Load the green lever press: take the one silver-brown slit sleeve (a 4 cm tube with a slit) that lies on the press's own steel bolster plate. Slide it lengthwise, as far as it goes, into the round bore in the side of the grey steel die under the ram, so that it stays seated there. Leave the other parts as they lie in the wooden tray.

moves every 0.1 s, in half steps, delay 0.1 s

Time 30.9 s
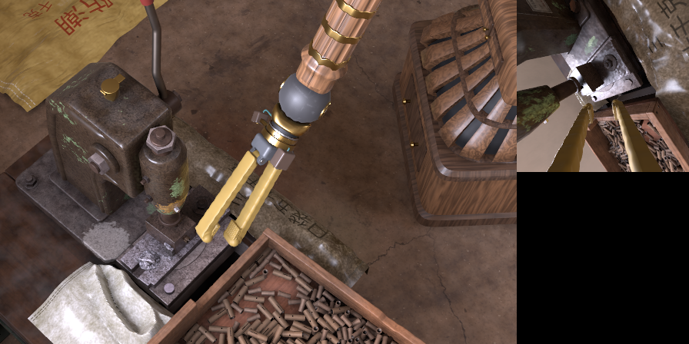C560 R496884436452570447576563514059

R535452533485522481500
R535452533489518486500
R529458530493512490500
R524468524
R514478517499502499500
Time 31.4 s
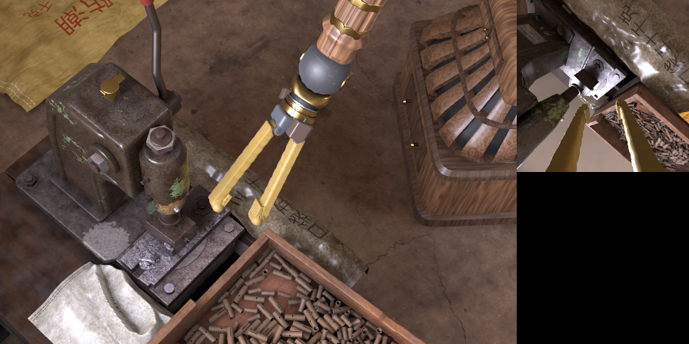C560 R504872444452570447583555497070

R508490509
hold
hold
hold
hold
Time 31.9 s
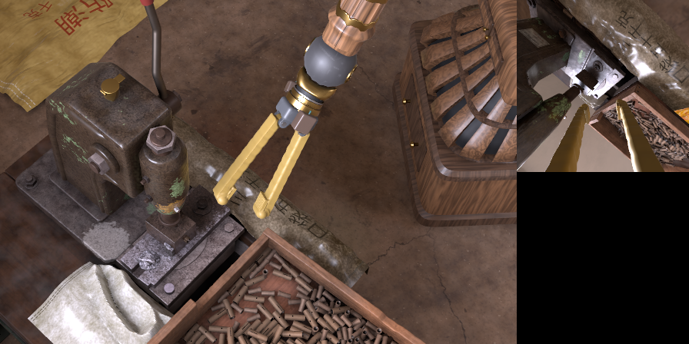C560 R505871446452570447583555497070

hold
hold
hold
hold
hold
